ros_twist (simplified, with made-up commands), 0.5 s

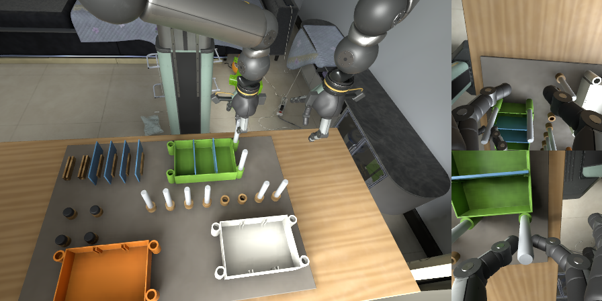R 311 160 904, -3 -1 -100, -100 0 3, 11, tips 0 -17 144, 23 78 145, 0 12 146, -23 79 145. L 400 339 985, -1 0 -100, 100 0 -1, 38, tips 0 29 145, 23 -103 129, 0 -27 147, -23 -103 129. Base. Camera 778 10 1458, -55 14 -82, 12 99 9

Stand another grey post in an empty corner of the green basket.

right_twist: {linear: {x: 0.000, y: 0.000, z: -0.014}, angular: {x: 0.00, y: 0.00, z: 0.00}}
right_gripper: {position: 0.012}
right_thumb: {thumb_x: 0.000, thumb_y: -0.022, thumb_z: 0.008}
right_index: {index_x: 0.000, index_y: 0.001, index_z: 0.000}
right_middle: {middle_x: 0.000, middle_y: 0.031, middle_z: 0.013}
right_ring: {ring_x: 0.000, ring_y: 0.001, ring_z: 0.000}
left_twist: {linear: {x: 0.000, y: 0.000, z: 0.000}, angular: {x: 0.00, y: 0.00, z: 0.00}}
left_gripper: {position: 0.038}
left_thumb: {thumb_x: 0.000, thumb_y: 0.000, thumb_z: 0.000}
left_index: {index_x: 0.000, index_y: 0.000, index_z: 0.000}
left_middle: {middle_x: 0.000, middle_y: 0.000, middle_z: 0.000}
left_ring: {ring_x: 0.000, ring_y: 0.000, ring_z: 0.000}
cmd_vel: {linear: {x: 0.000, y: 0.000}, angular: {z: 0.000}}
